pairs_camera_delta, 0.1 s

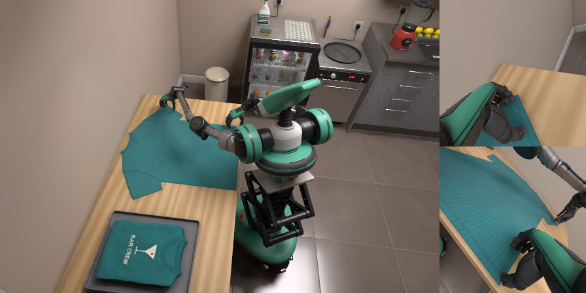R 99 -136 1903, -5 66 75, -98 12 -17, 57, tips 15 11 124, 21 83 126, 4 83 125, -12 84 122, -28 86 109. L -338 -270 1993, -4 67 74, 78 49 -39, 57, tips 15 -11 124, 21 -82 126, 4 -83 125, -12 -83 122, -28 -86 109. Base. Camera 1364, 5 -66 -75

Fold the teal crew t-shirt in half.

R: position x=+0 y=+5 z=+7 rotation rx=+0.1 ry=+0.0 rz=+0.0 grip=+1 thumb thumb_x=+0 thumb_y=+0 thumb_z=+0 index index_x=+0 index_y=+0 index_z=+0 middle middle_x=+0 middle_y=+0 middle_z=+0 ring ring_x=+0 ring_y=+0 ring_z=+0 little little_x=+0 little_y=+1 little_z=+0 | L: position x=-1 y=+4 z=+5 rotation rx=+0.1 ry=+0.0 rz=+0.0 grip=+1 thumb thumb_x=+0 thumb_y=+1 thumb_z=+0 index index_x=+0 index_y=+0 index_z=+0 middle middle_x=+0 middle_y=+0 middle_z=+0 ring ring_x=+0 ring_y=-1 ring_z=+0 little little_x=+1 little_y=-1 little_z=+0 | base forward=+0 left=+0 turn_left=+0.0
